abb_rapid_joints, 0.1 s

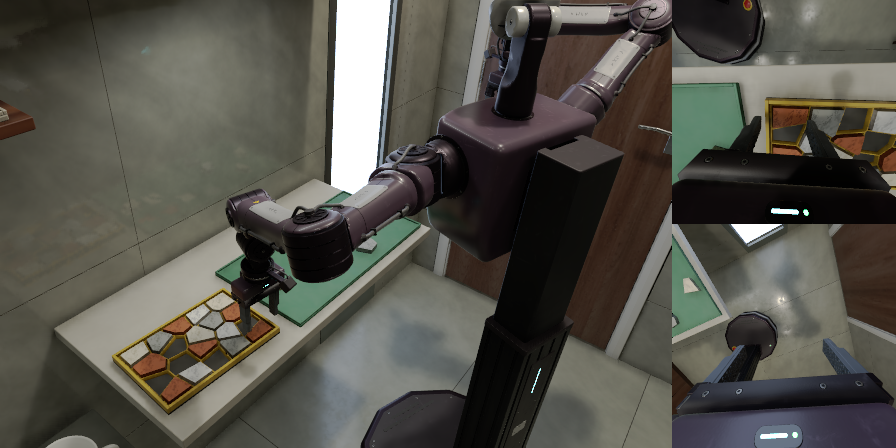R joints 7 133 6 122 -75 43 128, 354 -365 313, 0 0 -100, 0 -100 0, 110. L joints 78 115 -99 123 -71 -6 108, 233 477 52, 0 0 -100, -20 98 0, 64. Torso joints 751. Base. Camera -572 862 908, 67 -48 -56, -56 -82 3
T_ROB_R: MoveAbsJ [7.2,133.1,5.9,122.4,-74.5,42.9,128.0], vmax, fine, tool0;
T_ROB_R: g_MoveTo 110.0;
T_ROB_L: MoveAbsJ [78.3,114.8,-98.8,122.9,-70.9,-6.4,108.0], vmax, fine, tool0;
T_ROB_L: g_MoveTo 63.9;
Set_torso [751.1];
Set_base [0.0,0.0,0.0];

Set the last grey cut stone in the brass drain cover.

T_ROB_R: MoveAbsJ [7.1,133.2,6.0,122.3,-74.5,42.9,128.0], vmax, fine, tool0;
T_ROB_L: MoveAbsJ [77.6,112.3,-97.2,126.5,-72.0,-7.3,104.0], vmax, fine, tool0;
Set_base [-0.1,0.0,0.0];
